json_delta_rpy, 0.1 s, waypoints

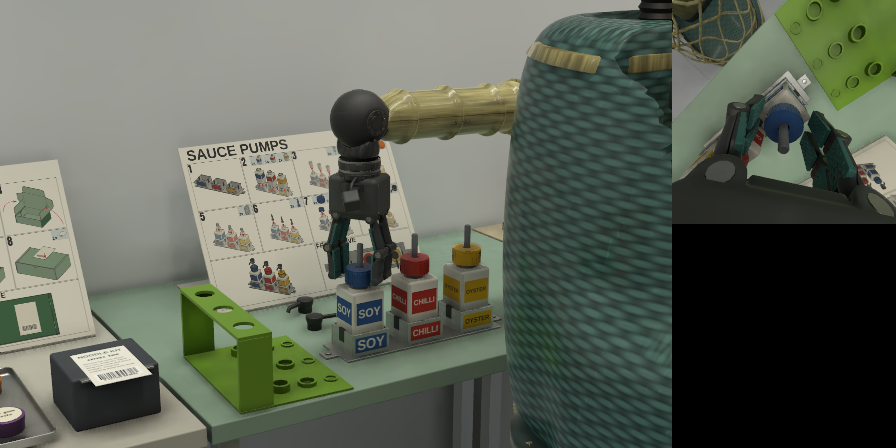R 536 97 134, 1 0 -100, 84 55 0, 59. Camera -858 918 660, 84 -47 -27, -49 -87 -1

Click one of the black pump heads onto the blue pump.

{"arm": {"position": {"x": 0.0, "y": 0.0, "z": 2.0}, "rotation": {"roll": 0.1, "pitch": 0.1, "yaw": 0.6}}}
